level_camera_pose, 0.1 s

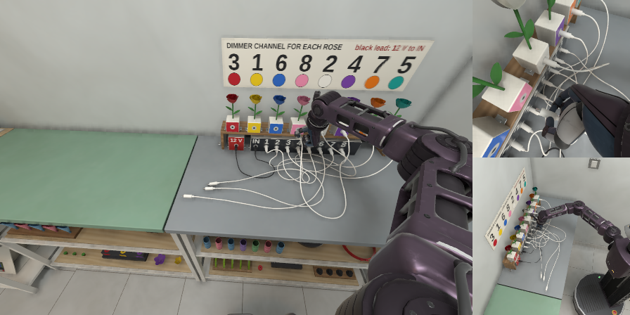R 233 421 555, -55 70 45, 78 63 -3, 1, tips 14 30 89, 16 48 91, 6 38 52, -9 36 47, -18 35 43. Base. Camera 544, 0 68 73, 100 0 0
R558605389445570545578563497001t500500500i500500500m500500500r500500500l500500500 B500500500

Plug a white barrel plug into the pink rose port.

R560606394448571547576564489000t503514493i503486492r500499500l501499500
